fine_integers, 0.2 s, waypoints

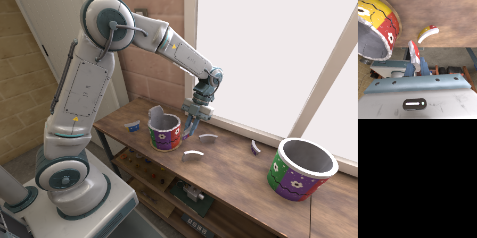R 433 -166 159, -46 9 -88, 5 -99 -13, 14. Camera 35 -432 579, 63 50 -60, 61 -80 -2
43339,-16595,15936,-29441,-1240,7148,1410

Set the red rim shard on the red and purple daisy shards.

43656,-10074,17136,-28509,3172,8749,0
